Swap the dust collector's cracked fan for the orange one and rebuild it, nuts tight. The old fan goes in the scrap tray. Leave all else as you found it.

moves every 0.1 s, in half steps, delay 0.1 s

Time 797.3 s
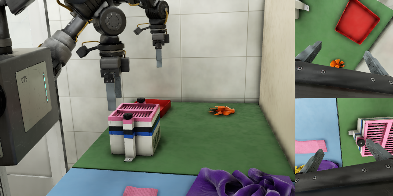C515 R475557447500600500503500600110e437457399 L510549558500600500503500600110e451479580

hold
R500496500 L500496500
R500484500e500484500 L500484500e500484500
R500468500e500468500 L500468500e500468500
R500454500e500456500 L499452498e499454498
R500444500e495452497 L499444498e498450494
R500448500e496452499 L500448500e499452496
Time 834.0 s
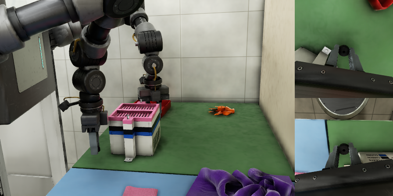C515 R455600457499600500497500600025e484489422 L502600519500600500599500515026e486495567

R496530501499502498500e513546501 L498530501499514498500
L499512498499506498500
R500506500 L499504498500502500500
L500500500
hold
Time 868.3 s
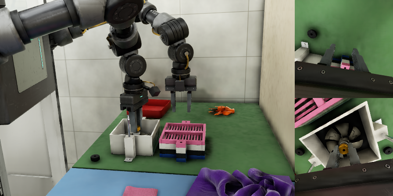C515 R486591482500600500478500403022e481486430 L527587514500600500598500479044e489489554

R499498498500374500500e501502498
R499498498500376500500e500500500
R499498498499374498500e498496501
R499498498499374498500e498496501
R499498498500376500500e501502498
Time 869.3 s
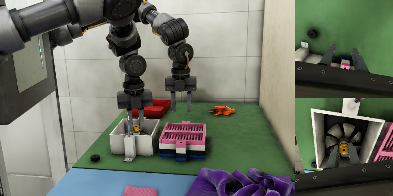C515 R486591482500600500593500536022e481486430 L527587514500600500598500479044e489489554

R499498498499376498500e500500500
R499498498499376498500
R499498498500384500500
R499498498500422500500
hold
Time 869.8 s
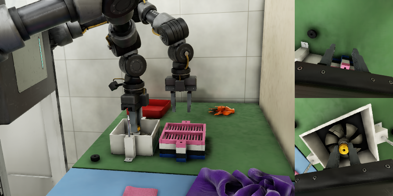C515 R486591482500600500524500597022e480483432 L527587514500600500598500479044e489489554

hold
hold
R500500500500508500510
R500500500500522500500
R500500500500560500500
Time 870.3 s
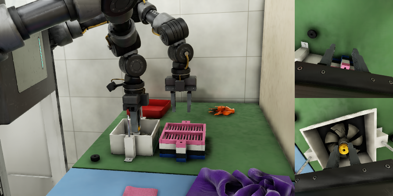C515 R486591482500600500524500597023e480483432 L527587514500600500598500479044e489489554

R500502500500596500500
R500502500500616500500
R500502500500620500500
R500502500500622500500
R500504500500622500500
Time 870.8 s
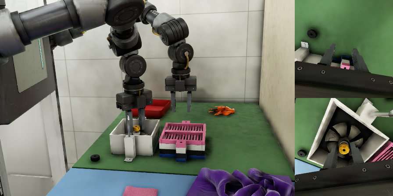C515 R486591482500600500589500545032e483489429 L527587514500600500598500479044e489489554

R500504500500622500500
R500504500500620500500
R498502501500622500500
R498502501500622500500e505524496
R500502500500622500500
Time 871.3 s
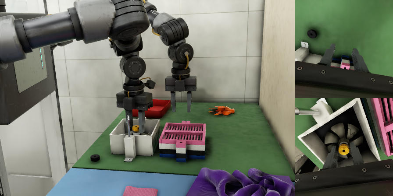C515 R486592482500600501583500444032e486498426 L527587514500600500598500479044e489489554

R502502499500622500500e501506502
R500504500500622500500e499502504
R500502500500622500500e499494502
R498502501500622500500
R500502500500622500500e499496502
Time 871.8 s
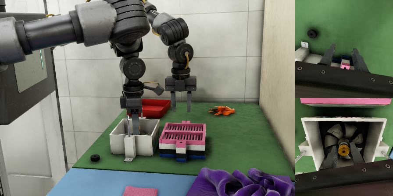C515 R486592482500600500492500400032e486500426 L527587514500600500598500479044e489489554

R500504500501620502500
R500502500500620500500e499496502
R500502500500620500500e499502504
R500502500500622500500e499502504
R500502500501622502500e501504498
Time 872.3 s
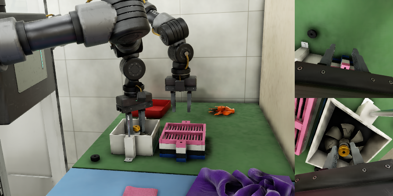C515 R486593482500600500405500468032e486500426 L527587514500600500598500479044e489489554

R500502500500614500500
R500502500500574500500
hold
hold
R500500500500500500500
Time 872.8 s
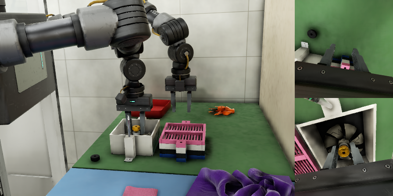C515 R486594482500600500402500521032e486502425 L527587514500600500598500479044e489489554

hold
hold
R500500500500500500468
hold
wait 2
R500498500500472500500
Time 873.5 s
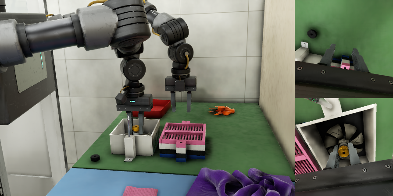C515 R486594482500600500402500521023e486503425 L527587514500600500598500479044e489489554

R500498500500426500500e495476505
R500498500500390500500
R499498498500376500500
R499498498500374500500e489466513
R500498500500374500500
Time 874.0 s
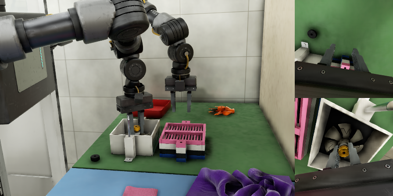C515 R486594482500600500414500448023e485498427 L527587514500600500598500479044e489489554

R500496500499374498500
R500496500499374498500
R500496500500372500500e486466516
R500496500500372500500e490476509
R500496500500372500500
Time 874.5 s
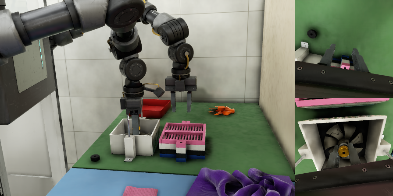C515 R486594482500600500507500400023e483490430 L527587514500600500598500479044e489489554

R500496500500374500500e499496498
R500496500500374500500e501500498
R500496500500374500500e503504495
R500494500500374500500
R500494500500374500500e499496498
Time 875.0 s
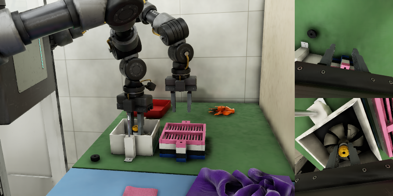C515 R486594482500600500596500472023e482488431 L527587514500600500598500479044e489490554

R500494500500374500500e503500495
R498494501500374500500e501498496
R498494501502374499500e501498496
R498494501500374500500
R500500500500374500500e500500500
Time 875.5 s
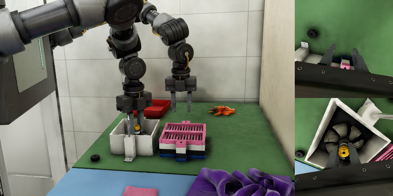C515 R486593482500600500569499573023e482488431 L527587514500600500598500479044e489489554

R500500500500374500500
R500500500500398500500
R499500498498446501500
hold
R498500501500498500500
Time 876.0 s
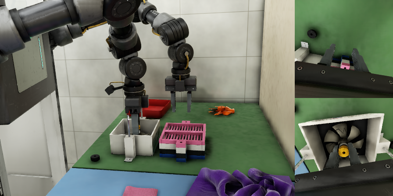C515 R486593482500600500508500600023e481486432 L527587514500600500598500479044e489489554

hold
hold
R500488500
R500478500
R500474500
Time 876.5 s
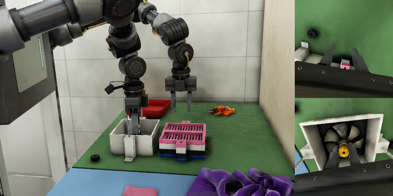C515 R486591482500600500508500600023e481485432 L527587514500600500598500479044e489489554

R499476498
R500484500
hold
hold
hold
R498484499
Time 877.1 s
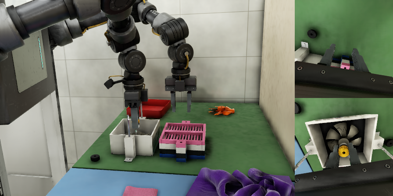C515 R486588482500600500508500600023e480482431 L527587514500600500598500479044e489489554

R490466501500502500500
R466450505500504500500
R439448513500506500500
R421462515500508500500
R417488516499510502500
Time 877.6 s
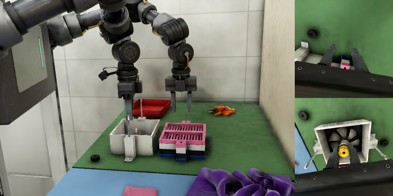C515 R480579483501600500511500599023e477476430 L527587514500600500598500479044e489489554

R429528513499510502500
R443566511501510502500
R462592506500510500500
R478602504500508500500e524594527
R490588503500508500500e526598512
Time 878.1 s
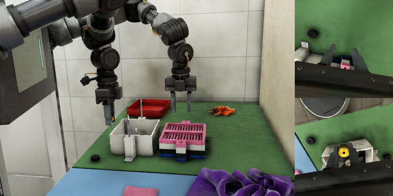C515 R464588486500600500519500598023e477482438 L527587514500600500598500479044e489489554

R496566501502506499500e523588500
R499542498e514558496
R499526498e509540495
R500512500e505522496
hold
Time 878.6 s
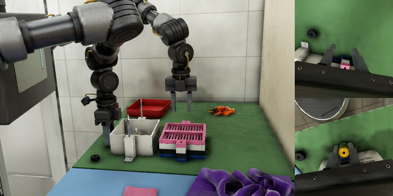C515 R462604486500600500523500597023e482501439 L527587514500600500598500479044e489490554

hold
hold
R500500500500502500523
hold
hold
hold
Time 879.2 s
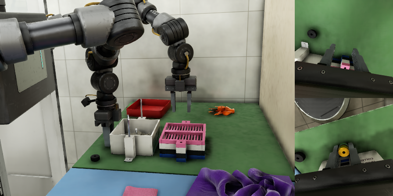C515 R462604486500600500524500597031e482502438 L527587514500600500598500479044e489489554

hold
hold
R500496500 L498498499500500500504
R500478500 L492488494
R499456498 L482476486
R497428488 L458474468
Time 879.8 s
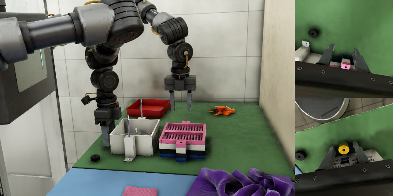C515 R462602486500600500524500597046e482501438 L526586513500600500598500479048e488489554

R496410472 L434480450
R498414438 L416488434
R501430406500502500500 L407492426e501486473
R514456384 L402496423e504488462
R526474377 L402498423e506490453
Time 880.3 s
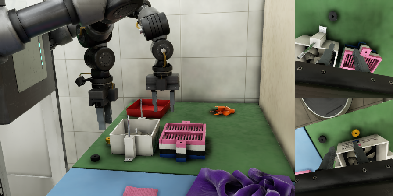C515 R462582473500600501524499597046e483486425 L508582499501600500598499479048e488485551

R539492377498502501500 L410500427e507492448
R551502382 L416502436
R565508389 L434500450
R575512396500502500500 L455502465
R585516408 L476500482
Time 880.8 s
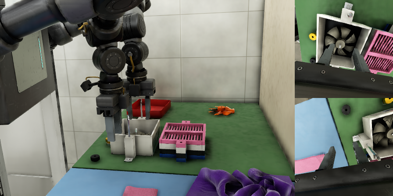C515 R477582441500600501526499597046e484484387 L487582483501600500598499479048e489483537

R585516423e486510425
R570512446498502501500e490508455
R551508467e496506476
R527504486 L501500502
R511502495
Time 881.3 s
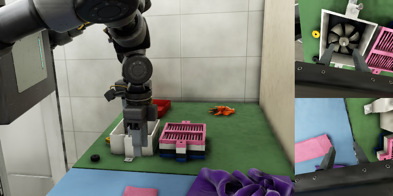C515 R492585428500600500527500596046e482487375 L486582482500600500598500479048e489483536

hold
hold
hold
hold
L500516500
L500534500
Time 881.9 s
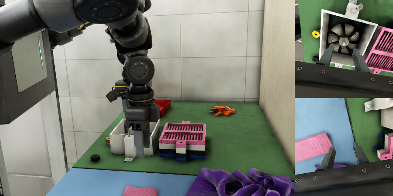C515 R492585428500600500527500596046e482487375 L486582482500600500598500479048e489483536

L500554500
L500562500
L500554500
L500536500
L500518500
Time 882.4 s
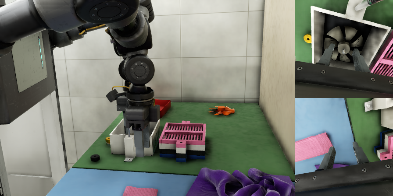C515 R492585428500600500527500596046e482487375 L486595482500600500598500479048e492493534

L498508499
L500502500
hold
L500500500500500500460
L500500500500500500460
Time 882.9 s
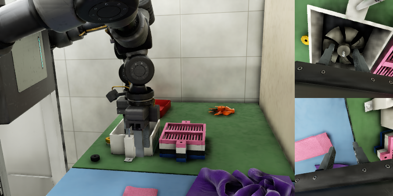C515 R492585428500600500527500596046e482487375 L486596482500600500598500479048e493495534

L500500500500500500460
L500500500500500500469
hold
hold
L500480500e494476502
L500456500
